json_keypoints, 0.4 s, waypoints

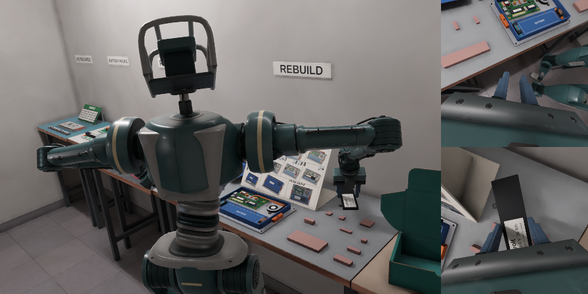R 365 -475 89, 35 1 -94, 3 -100 0, 54. L 339 236 112, 17 -61 -77, -96 -27 0, 23. Base. Camera -1007 -362 811, 91 24 -34, 21 -97 -11
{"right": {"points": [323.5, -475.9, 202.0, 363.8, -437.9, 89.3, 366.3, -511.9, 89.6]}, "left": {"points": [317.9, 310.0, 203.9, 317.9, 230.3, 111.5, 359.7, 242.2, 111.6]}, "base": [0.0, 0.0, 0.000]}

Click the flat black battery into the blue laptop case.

{"right": {"points": [283.9, -387.9, 202.2, 334.8, -377.8, 89.5, 305.7, -434.0, 89.1]}, "left": {"points": [317.9, 310.2, 203.8, 317.9, 230.5, 111.5, 359.7, 242.3, 111.5]}, "base": [0.0, 0.2, 0.000]}
